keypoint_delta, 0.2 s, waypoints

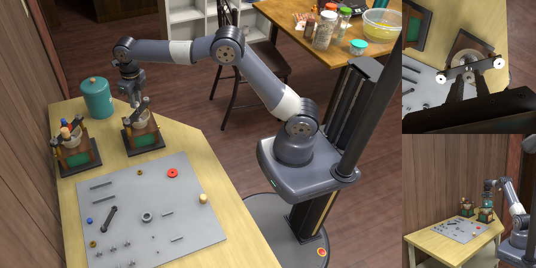R -252 773 930, -1 100 0, 40 0 92, 24. Base. Camera 977, 0 71 70, 100 1 0

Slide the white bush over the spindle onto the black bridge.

R500503499510500522491500478 B500500500
